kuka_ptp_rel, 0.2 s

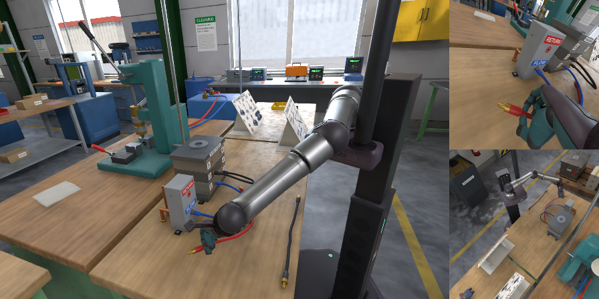R joints -105 94 -53 38 19 64 121, 201 650 49, 10 21 -97, 90 -43 -1, 0, tips 18 34 107, 19 54 108, 7 44 65, -10 41 58, -21 40 52. Torso joints 861. Base. Camera -277 968 664, 67 -61 -42, -69 -72 -6

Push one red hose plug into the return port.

PTP_REL {A1 0.52, A2 -2.95, A3 0.87, A4 -3.41, A5 0.30, A6 10.72, A7 1.70}
GRIP(0.2)
SET_thumb({thumb_x 1.0, thumb_y 4.0, thumb_z -2.5})
SET_index({index_x 1.3, index_y -3.8, index_z -3.3})
SET_middle({middle_x 0.0, middle_y 0.5, middle_z -1.0})
SET_ring({ring_x 0.1, ring_y 0.8, ring_z -1.0})
